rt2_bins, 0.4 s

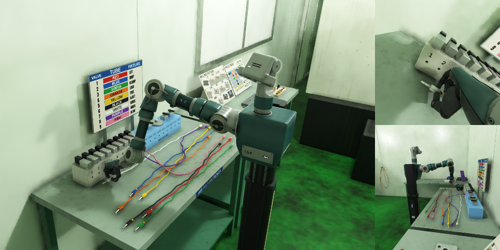R 270 -658 20, 10 -17 -98, -8 -98 17, 1, tips 18 34 106, 18 58 109, 6 44 64, -10 41 57, -22 41 52. Base. Camera 1305 349 979, -79 -44 -42, -50 86 4

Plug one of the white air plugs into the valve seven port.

0 121 150 155 134 123 53 255 128 128 128 128 128 128 128 129 128 127 129 127 128 129 127 128 128 128
